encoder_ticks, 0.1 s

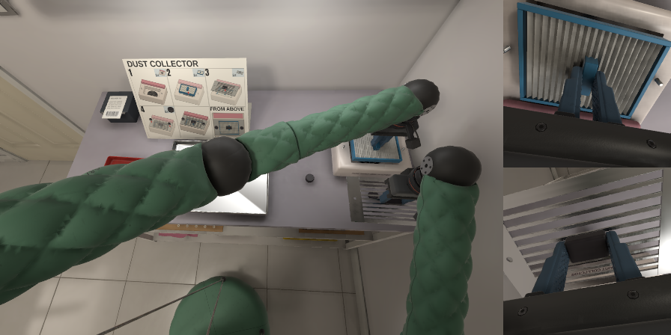R joints 17 23 -15 102 27 -111 -5, 716 -303 148, 0 0 -100, -42 91 0, 43. L joints 52 -13 -47 41 28 -88 65, 901 -219 116, 0 0 -100, -42 91 0, 13. Torso joints 930. Base. Camera 383 -76 775, 34 25 -91, 49 -87 -6
2240,2305,1882,3212,2357,781,1988,43,2641,1895,1515,2514,2369,1051,2783,13,930,0,0,2048

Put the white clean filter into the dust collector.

2241,2305,1882,3212,2358,781,1988,33,2642,1891,1515,2500,2368,1061,2780,0,930,0,0,2048
